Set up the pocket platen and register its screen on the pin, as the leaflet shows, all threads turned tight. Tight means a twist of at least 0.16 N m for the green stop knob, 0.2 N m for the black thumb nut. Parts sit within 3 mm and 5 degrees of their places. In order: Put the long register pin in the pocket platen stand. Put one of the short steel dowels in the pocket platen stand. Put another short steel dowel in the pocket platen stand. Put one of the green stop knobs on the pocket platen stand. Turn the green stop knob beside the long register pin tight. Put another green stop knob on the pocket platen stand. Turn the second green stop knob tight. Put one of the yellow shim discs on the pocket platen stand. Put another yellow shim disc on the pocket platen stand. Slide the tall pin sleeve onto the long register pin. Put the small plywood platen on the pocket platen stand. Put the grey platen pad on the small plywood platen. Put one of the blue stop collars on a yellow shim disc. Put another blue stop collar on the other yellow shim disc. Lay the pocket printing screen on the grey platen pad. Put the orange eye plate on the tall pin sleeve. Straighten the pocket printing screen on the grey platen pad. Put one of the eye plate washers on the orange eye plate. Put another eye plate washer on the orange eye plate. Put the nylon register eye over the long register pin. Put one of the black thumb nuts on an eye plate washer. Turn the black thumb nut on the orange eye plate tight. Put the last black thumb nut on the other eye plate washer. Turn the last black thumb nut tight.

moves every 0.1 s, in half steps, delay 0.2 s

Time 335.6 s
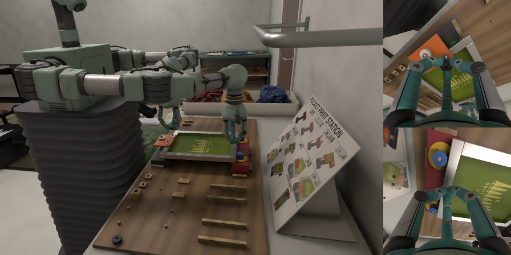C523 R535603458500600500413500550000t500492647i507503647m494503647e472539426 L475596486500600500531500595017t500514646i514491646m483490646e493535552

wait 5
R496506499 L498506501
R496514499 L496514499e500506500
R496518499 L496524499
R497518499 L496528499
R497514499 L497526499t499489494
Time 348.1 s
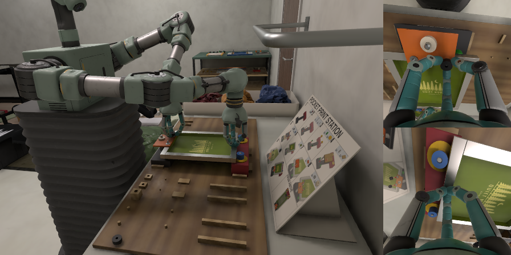C523 R535606458501600500413501550000t500493647i506503647m495503647e471542427 L475603485500600500461500592019t500517647i517492647m487492646e488499536

L497496499500490500500t500501500i501500500m499500500
L497496499500452500500t500502500i502499500m498499500
L497498499500408500500t500503500i503499500m498498500
L498498501500372500500t500503500i503498500m497498500
L498500501500354500500t500506499i505496500m493496500e508524516
L498498501500346500500i503497500m494497500
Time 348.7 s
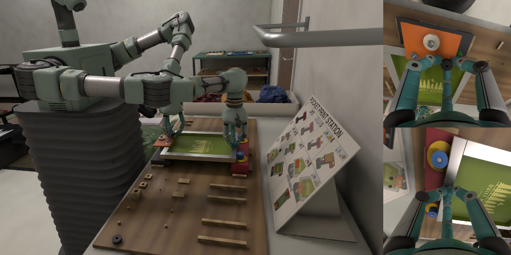C523 R535606458501600500413501550000t500493647i506502647m495503647e471542427 L475603485500600500437500578025t500521647i519490647m484490647e489501538

L497498499500342500500
L497498499500340500500t500501500
L497498499500340500500
L497498499500340500500m499500500
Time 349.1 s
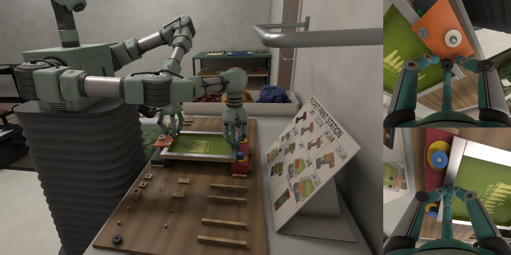C523 R535606458501600500413501550000t500493647i506502647m495503647e471542427 L475603485500600500400500508036t500526646i523487647m478487647e490504540

L497498499500342500500
L498498501500340500500
L497498499500342500500
L497498499500340500500e507536514
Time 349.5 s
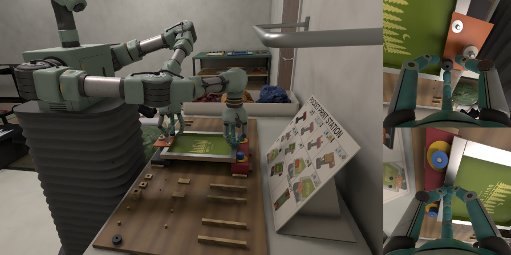C523 R535606458501600500413501550000t500493647i506502647m495503647e471542427 L475603485500600499428500431036t500526646i523487647m477487647e492510543

L497500499501340502500
L499498498500340500500
L499498498500342500500
L498498501502342499500
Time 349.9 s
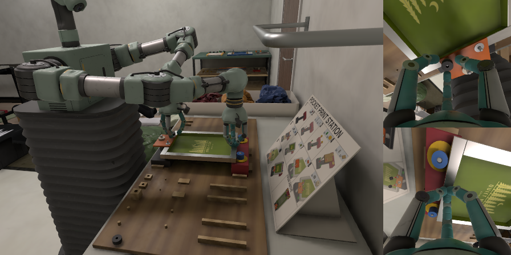C523 R535606458501600500413501550000t500493647i506502647m495503647e471542427 L474603485500600499504499400036t500526646i523487647m477487647e493516546

L498498501500342500500
L497498499500340500500
L497498499500340500500e503546514
L497498499501340502500
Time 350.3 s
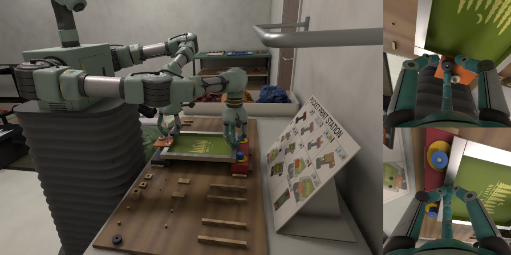C523 R535606458501600500413501550000t500493647i506502647m495503647e471542427 L475603485500600500578500437036t500526646i523487647m477487647e494523549

L499498498501340502500
L497500499501340502500
L497500499502342499500
L497500499502342499500
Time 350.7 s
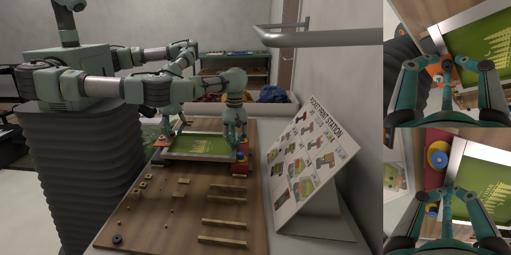C523 R535606458501600500413501550000t500493647i506502647m495503647e471542427 L475603485500600499599501517036t500526646i523487647m477487647e494530550

L497498499502350499500t500496500i496502500m504502500e498546507
L498498501500388500500i495502500
L500498500500436500500t500496500i495503500m505503500
Lt500496500i495503500m505503500
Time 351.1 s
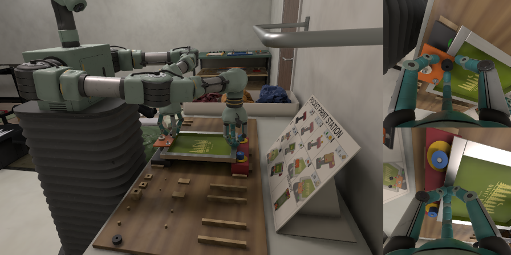C523 R535606458501600500413501550000t500493647i506502647m495503647e471542427 L474603485500600500555500584032t500524646i521488647m479488647e494538551

L497498499500502500500t500496500i495503500m505503500
L497498499500548500500t500496501i495503500m505503500
L497498499500594500500t500496500i499500499m501500499
L499498498500632500500t500498498i495503497m505502497
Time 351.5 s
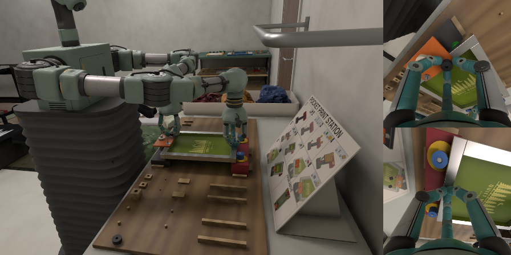C523 R535606458501600500413501550000t500493647i506502647m495503647e471542427 L474603485500600500540500592022t500519646i516491647m484491647e493538552

L500498500500648500500t500493496i488508494m513505494
L499498498500656500500t500490494i484511491m517508491
L498496501499658498500t500489495i483511491m518508491
L498496501499660498500t500487494i482512489m519508490e498446490
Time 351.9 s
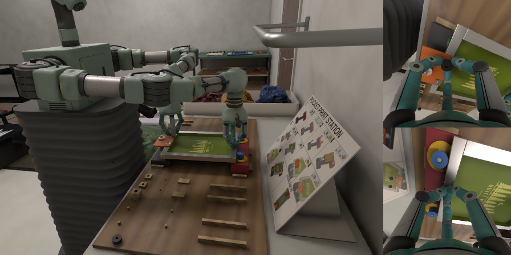C523 R535606458501600500413501550000t500493647i506502647m495503647e471542427 L475604485499600500588500548019t500518646i515491647m484492646e494531550

L498496501500660500500i481513488m520508489
L500496500500658500500
L500496500500658500500
L500496500500658500500
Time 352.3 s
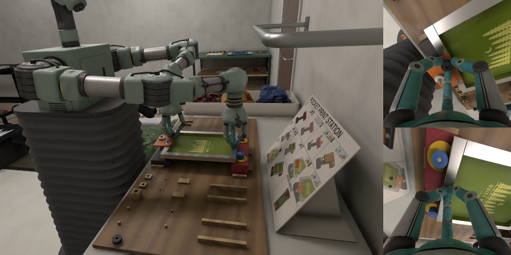C523 R535606458501600500413501550000t500493647i506502647m495503647e471542427 L474604485500600500594500466018t500517646i514491647m485493646e494524548

L500496500500660500500e495450487
L499496498500660500500m521507489
L499496498498660501500
L499496498498660501500
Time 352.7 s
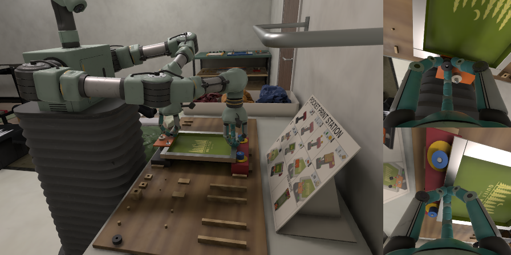C523 R535606458501600500413501550000t500493647i506502647m495503647e471542427 L475604485500600500537500407018t500517646i515491647m485493646e493516546

L499496498498660501500
L499496498499660498500
L499496498499658498500
L499496498500658500500m521506489e492464477
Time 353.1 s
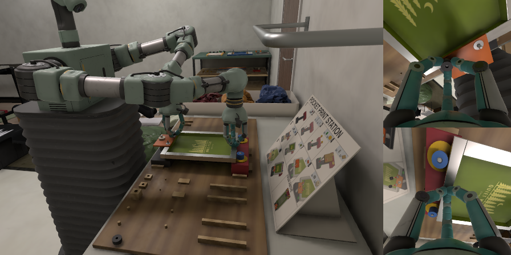C523 R535606458501600500413501550000t500493647i506502647m495503647e471542427 L474604485499600500454500411018t500517646i515491647m485493646e492511544

L499496498500658500500
L499496498500660500500
L499496498500660500500
L499498498500660500500
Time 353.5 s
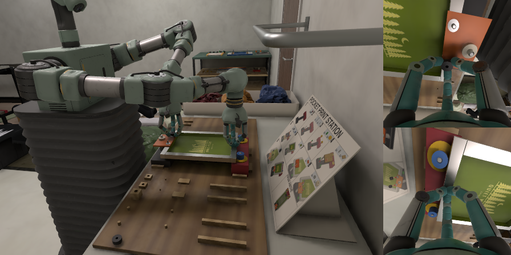C523 R535606458501600500413501550000t500493647i506502647m495503647e471542427 L475604485500600500403500475018t500517646i515492647m485493646e490505540

L499496498500660500500
L499496498500660500500
L499496498500652500500
L497496499500612500500
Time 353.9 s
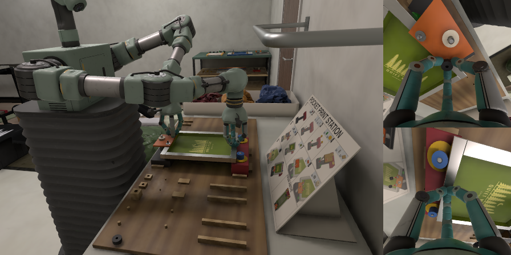C523 R535606458501600500413501550000t500493647i506502647m495503647e471542427 L475604485500600500417500556018t500517646i515492647m485493646e489501538

L497496499500566500500m520505489
hold
hold
hold
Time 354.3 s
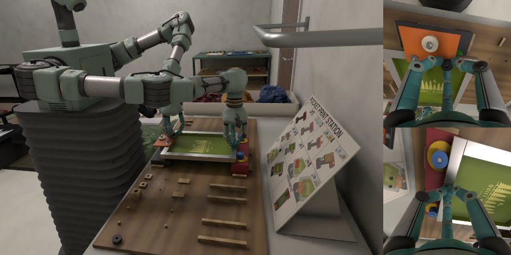C523 R535606458501600500413501550000t500493647i506502647m495503647e471542427 L475604485500600500461500592018t500517646i515492647m486492646e488499536

hold
Lt500490496i485509492m515505493
L498496501500490500500t500497499i495503498m505501498e499500498
L498496501500452500500t500501500i501500500m499500500e501504502
L498498501500408500500t500502500i501499500m498499500
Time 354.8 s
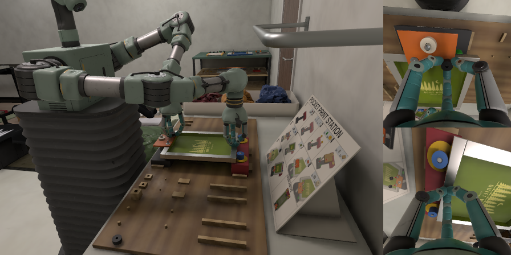C523 R535606458501600500413501550000t500493647i506502647m495503647e471542427 L475604485500600500463500593018t500518646i516492647m486492646e488499536

L497498499500372500500t500503499i502498499m497499499
L497498499500352500500t500504499i503498499m497498499
L499498498500344500500t500506500i506495499m494496500
L498500501500342500500t500504501i505496500
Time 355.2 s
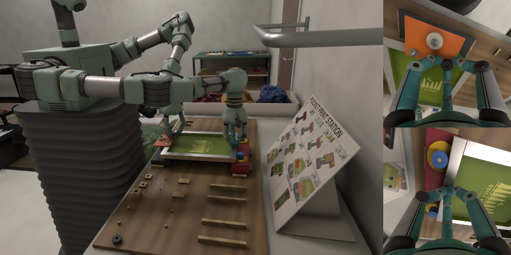C523 R535606458501600500413501550000t500493647i506502647m495503647e471542427 L475603485500600500426500567024t500521646i518491647m483491646e489501538

L498500501500342500500i503497500
L498500501500342500500t500501500i500499500e509530520
L497498499500340500500t500501500
L497498499500340500500
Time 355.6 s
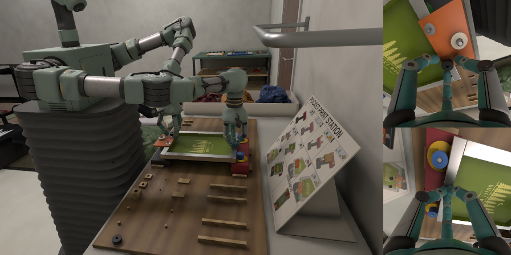C523 R535606458501600500413501550000t500493647i506502647m495503647e471542427 L475604485500600500401500489036t500526646i523487646m478487646e491506541

L497498499500340500500
L498498501500340500500
L498498501500342500500
L497498499500342500500
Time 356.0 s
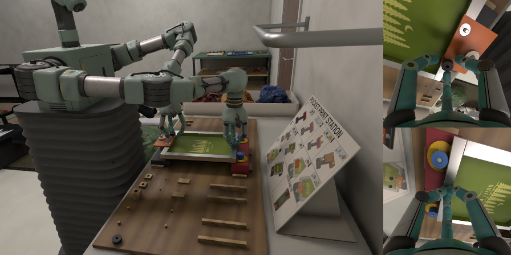C523 R535606458501600500413501550000t500493647i506502647m495503647e471542427 L475604485500600500442500418036t500526646i523486646m478487646e492511544

L497498499500342500500e506536517
L497498499501340502500
L499498498500340500500
L499498498500340500500
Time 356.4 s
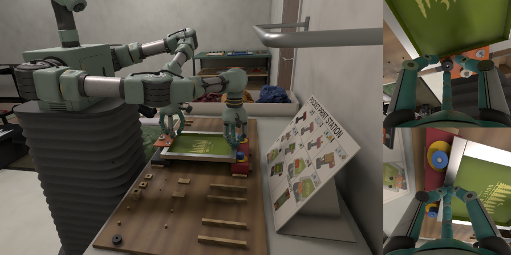C523 R535606458501600500413501550000t500493647i506502647m495503647e471542427 L475604485500600500522500403036t500526646i523486646m478487646e493517546

L498498501502340499500
L498498501503340501500
L498498501501342502500
L497498499500342500500
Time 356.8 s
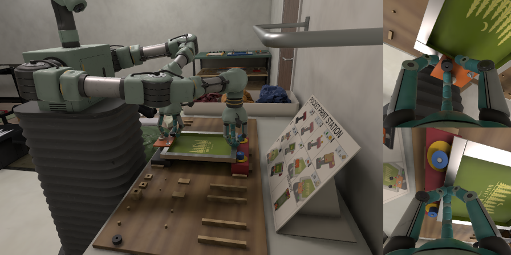C523 R535606458501600500413501550000t500493647i506502647m495503647e471542427 L475603485500600500588500453036t500526646i523486646m478487646e494524549

L497498499500342500500
L497498499502340499500e500546506
L497498499500340500500
L499498498500348500500t500496500i497502500m503502500
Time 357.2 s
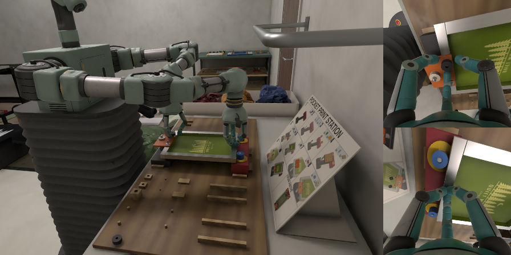C523 R535606458501600500413501550000t500493647i506502647m495503647e471542427 L474603485500600500594500534036t500526646i523486646m478487646e494532551

L499498498500390500500i496503500m504502500
Lt500496500m504502500
Lt500496500i496502500m504502500
L497498499500502500500t500496500i496502500m504502500
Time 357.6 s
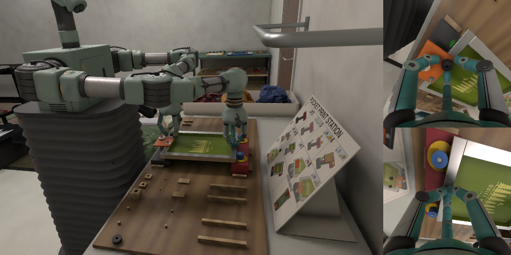C523 R535606458501600500413501550000t500493647i506502647m495503647e471542427 L475603485500600500547500589030t500523646i520488646m480488646e494538552

L497498499500546500500t500496500i496502500m504502500
L497498499500594500500t500496500i496503500m504503500
L498498501500632500500t500500501i500501500m501500500
L498500501500650500500t500495497i493505496m508504496
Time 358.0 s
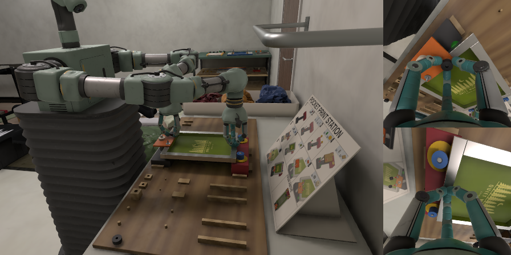C523 R535606458501600500413501550000t500493647i506502647m495503647e471542427 L475603485500600500551501586022t500519647i516490647m483491647e494536551

L500500500500656500500t500490494i487509492m515507492e501444491
L500498500500658500500t500485492i482512488m520510488
L500496500499658498500i483512490
L499496498499658498500t500487494i484512490
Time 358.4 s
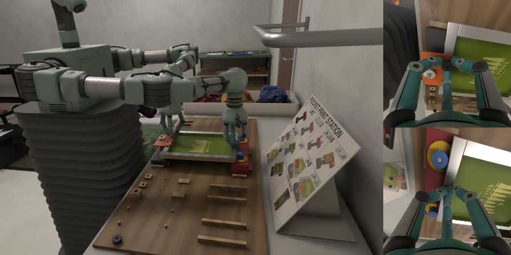C523 R535606458501600500413501550000t500493647i506502647m495503647e471542427 L475604485499600500597501526018t500517646i514490646m485492646e494528550

L499496498499660498500
L499496498500660500500
L499496498500660500500
L499496498500658500500
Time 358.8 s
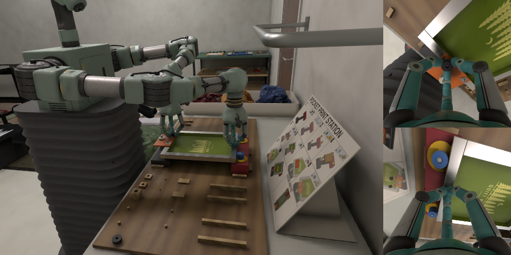C523 R535606458501600500413501550000t500493647i506502647m495503647e471542427 L475604485500600500583500445018t500517646i514490646m485491646e493521548

L499496498500658500500
L500496500500658500500
L500496500500660500500e493456486
L499496498500660500500i485513490
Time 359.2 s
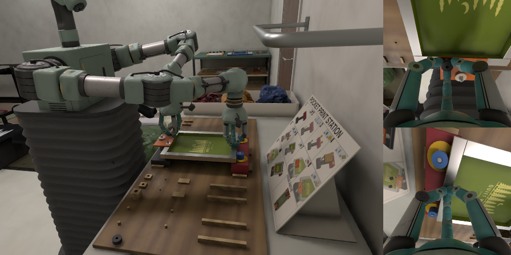C523 R535606458501600500413501550000t500493647i506502647m495503647e471542427 L475604485500600500514500401018t500517646i514490646m485491646e493515545

L499496498500660500500
L499496498500660500500
L499496498498660501500
L499496498498660501500
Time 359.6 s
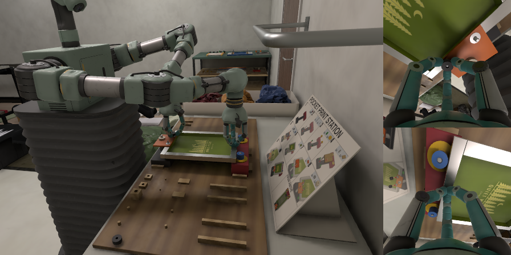C523 R535606458501600500413501550000t500493647i506502647m495503647e471542427 L475604485500600500435500424018t500517646i514491646m485492646e491509542

L497498499500658500500
L497496499500658500500t500486493m518508490e490466478
L497496499500660500500
L498496501500660500500
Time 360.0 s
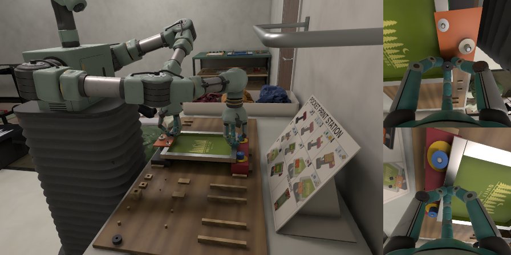C523 R535606458501600500413501550000t500493647i506502647m495503647e471542427 L475604485500600500400500498018t500517646i514491646m485492646e490504540

L498498501500660500500
L498496501500652500500
L497496499500612500500
L497496499500566500500
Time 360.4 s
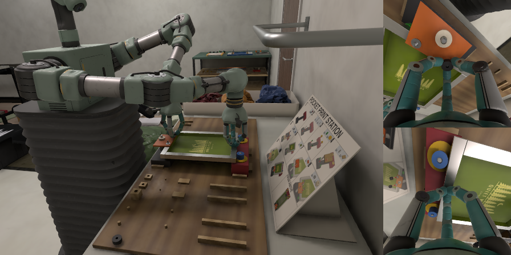C523 R535606458501600500413501550000t500493647i506502647m495503647e471542427 L475604485500600500433500574018t500517646i515491646m486491646e488500536

Lt500488494i488511492m514508492
Lt500490496i490510494m512506494
hold
hold
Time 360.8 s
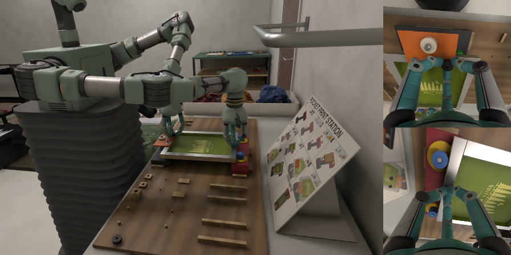C523 R535606458501600500413501550000t500493647i506502647m495503647e471542427 L475604485500600500465500594018t500517646i515491646m486491646e488499536

Lt500492497i492507496m509505496
L498498501500490500500t500497499i497502499m503502499
L498498501500452500500t500501500i501500500m499500500
L498498501500408500500t500502500i502499500m498499500
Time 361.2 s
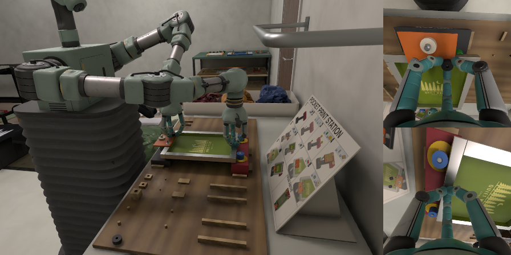C523 R535606458501600500413501550000t500493647i506502647m495503647e471542427 L475604485500600500466500594019t500518646i515492646m485491646e488498536

L497498499500372500500t500503499i502498499m497499499e509522512
L498498501500352500500t500504499i503497499m497498499
L497498499500346500500t500506500i505497500m495497500
L498498501500342500500m495497501
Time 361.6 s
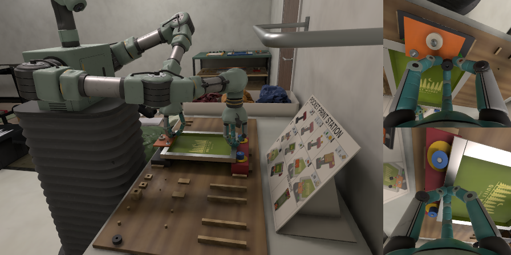C523 R535606458501600500413501550000t500493647i506502647m495503647e471542427 L475604485500600500427500569024t500521646i518490646m483490646e489501538

L498498501502342499500i503498501
L497498499500340500500e508530516
L499498498500340500500
L497500499500340500500
